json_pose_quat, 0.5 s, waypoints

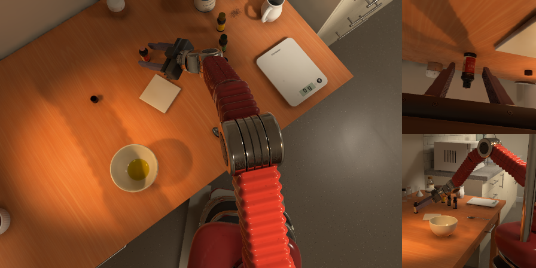R 691 459 44, 23 83 -50, -96 27 1, 63. Camera 241 206 1008, 20 2 -98, 16 -99 1
{"arm": {"position": [0.691, 0.459, 0.044], "rotation": [0.394, -0.521, 0.693, 0.306], "gripper": 0.063}}

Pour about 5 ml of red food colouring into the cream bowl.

{"arm": {"position": [0.696, 0.475, 0.034], "rotation": [0.395, -0.520, 0.693, 0.306], "gripper": 0.051}}
